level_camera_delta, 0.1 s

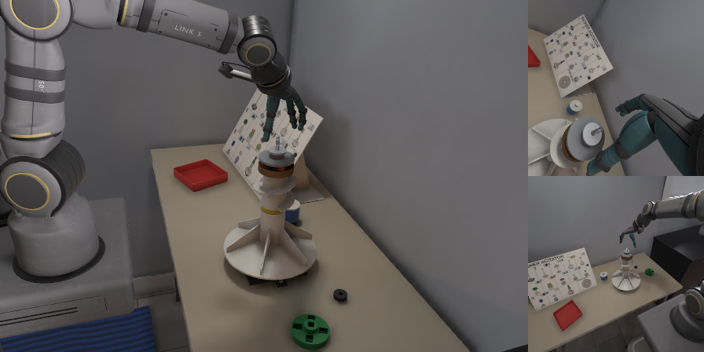R 53 319 802, 1 100 0, 65 0 76, 81, tips 13 -11 103, 18 88 105, 4 89 105. Base. Camera 657, 2 47 88, 100 -5 0

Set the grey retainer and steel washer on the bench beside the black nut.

R493512507500501500500t500501501i500502500m500500500 B500500500
